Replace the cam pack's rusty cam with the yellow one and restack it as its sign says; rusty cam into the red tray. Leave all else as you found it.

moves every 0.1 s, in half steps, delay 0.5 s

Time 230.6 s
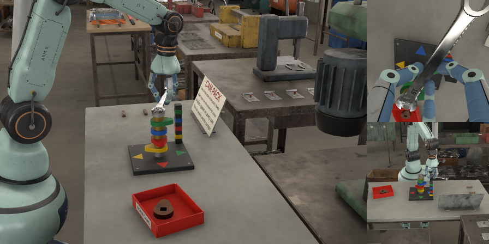C522 R479612581491600500598508483026t500484649i518514647m482514647e418517535

Rt500520491i500499500m500496499
R504498500499492497500
R496498502499482497500m500497500
R492498502501478498500
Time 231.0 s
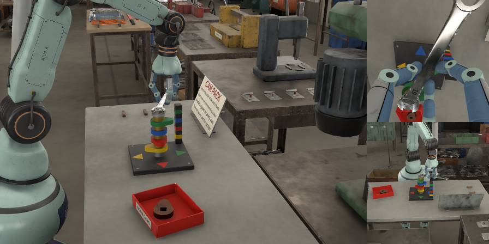C522 R480612581491600502597509475026t500481650i519511646m482513647e419518535

R489498503500480500500i500495499
R492498502500488500500t500516493m501494499
hold
R500498504t500515493
R499498509m502494498
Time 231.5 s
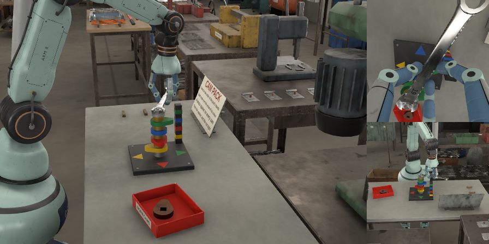C522 R479612581492600501598508481026t500483649i518513647m482514647e419517535

hold
hold
R500500500
hold
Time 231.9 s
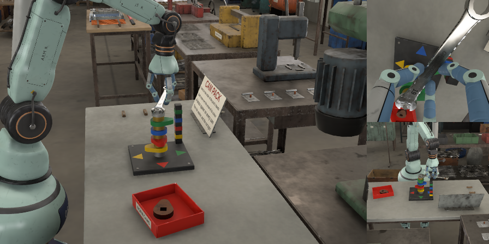C522 R477612582492600500599508490027t500485648i518516647m481516648e417517534

R501500503
R499498509
R496498519
R495498529
R495496536
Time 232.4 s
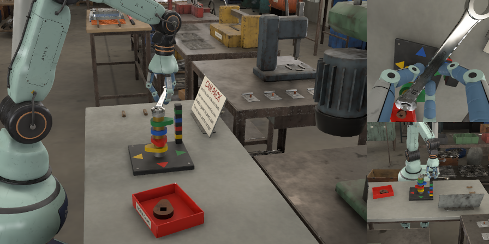C522 R477612583492600500599508490027t500485648i518516647m481516647e418517535

R494488547500498500500
R489486556500494500500
R482494563500478500500
R475504571500458500500
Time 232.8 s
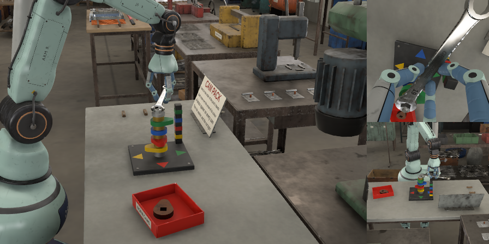C522 R477612585492600500599508490027t500485648i518516647m481516647e418517536

R466518579500440500500
R460530585500428500500
R458540589502424501500
R460544585502426501500
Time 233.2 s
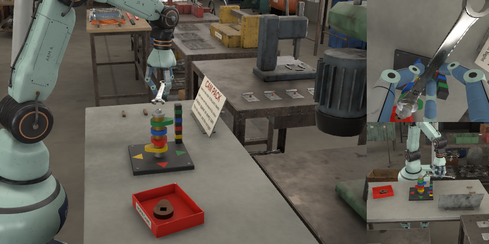C522 R475610596492600499600508494027t500486648i519516647m482517647e420519539

R460548585500426500500
R461550584500428500500
R461552584502428501500
R461550584502426501500
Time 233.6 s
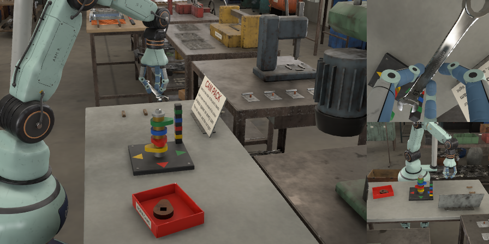C522 R467615613493600496591508540027t500486648i519516647m482517647e423522549

R461550584500426500500
R461550584501428498500
R465546577503434499500
R468540567502442501500
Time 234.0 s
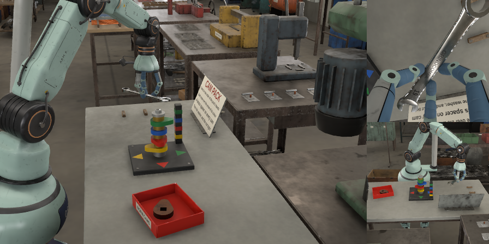C522 R459626631496600492557509582027t500486648i519516647m482517647e425529563

R477540547500458500500
R486544529501476498500
R493540512503490499500
R499532502502496501500
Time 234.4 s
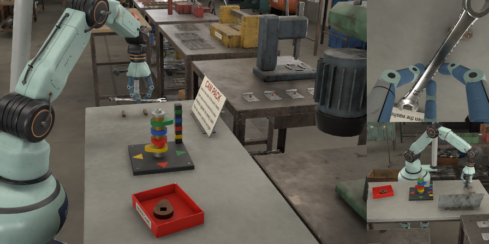C522 R451637650500600491506508599027t500486648i519516647m482517647e424539578

R501522498
R501516498
R500508500
hold
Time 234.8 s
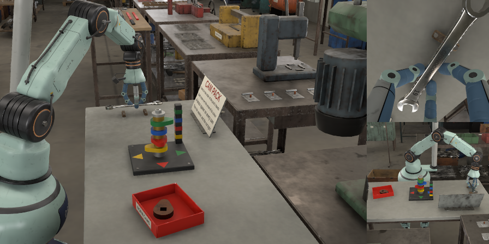C522 R447646659503600492479508597027t500486648i519516647m482517647e422548587

hold
hold
Rt500507497i500496500m501496500
R500498500500498500500t500501500i499500500m501500500
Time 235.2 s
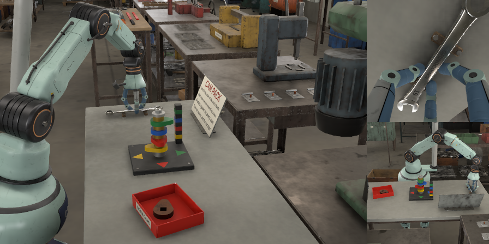C522 R447651659502600493478508597027t500486648i519516647m482517647e423550589

Rt500498500i502501500m498501500
R500496500t500496500i504502500m496501500
R500486500500502500500t500484498i510503499m489503499
R500472500t500484498i510501499m488501499
R500448500500502500500t500490498i505498499m493498499
R500424500t500499499i499496500m500495500
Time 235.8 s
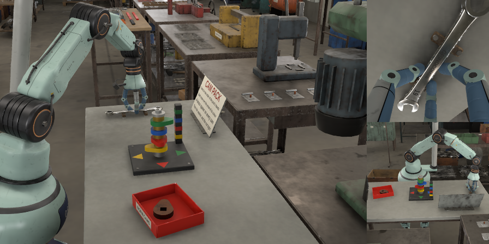C522 R447651659502600493478508597028t500486648i519517647m482518647e423550589

R501410498i496496500m504495500
R500410500i496497500
R500430500i498498500
R500458500t500501500
